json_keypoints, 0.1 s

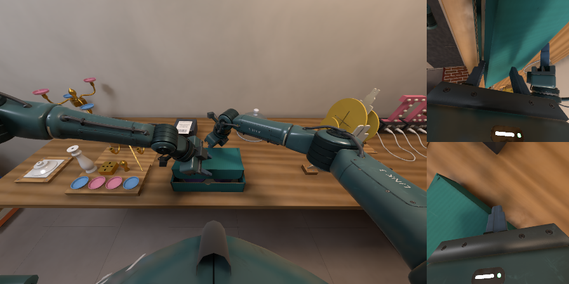R 610 12 63, 29 33 -90, 75 -66 0, 0. L 442 19 125, 28 -49 -83, 94 -2 33, 54. Base. Head 0 41. Camera 113 0 525, 75 0 -66, 0 -100 0
{"right": {"points": [575.3, -26.7, 171.3, 602.3, 18.9, 63.2, 617.4, 5.8, 63.2]}, "left": {"points": [408.3, 77.8, 224.6, 477.0, 18.8, 137.6, 407.1, 20.0, 113.1]}, "base": [0.0, 0.0, 0.000], "head": [0.001, 0.720]}

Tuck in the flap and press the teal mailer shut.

{"right": {"points": [574.4, -26.6, 169.7, 600.0, 19.3, 61.2, 616.0, 5.3, 61.2]}, "left": {"points": [401.7, 78.3, 211.2, 475.6, 19.7, 128.4, 408.2, 21.0, 99.8]}, "base": [0.0, -0.2, 0.000]}
